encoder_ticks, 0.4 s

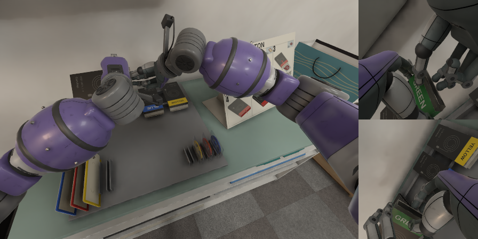R joints 90 41 -60 110 56 -62 148, 588 -14 227, 32 91 -27, 53 -41 -74, 22, tips 15 28 124, 24 64 126, 6 65 125, -10 40 66. L joints 84 21 -66 114 -12 -92 57, 596 25 221, 63 18 -76, -78 9 -62, 80, tips 16 1 125, 24 -95 126, 6 -95 125, -10 -44 56. Torso joints 411. Base. Head -19 49. Camera 167 -25 488, 62 -21 -76, -32 -95 0
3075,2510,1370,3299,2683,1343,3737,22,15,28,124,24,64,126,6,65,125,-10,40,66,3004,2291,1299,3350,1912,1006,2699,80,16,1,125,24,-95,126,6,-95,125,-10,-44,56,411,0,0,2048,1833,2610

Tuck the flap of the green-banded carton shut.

3033,2545,1393,3264,2774,1446,3625,13,15,31,124,24,60,126,6,60,125,-10,40,67,3004,2291,1299,3351,1912,1005,2698,65,17,-30,123,23,-77,127,6,-82,124,-10,-44,55,411,0,0,2048,1833,2609
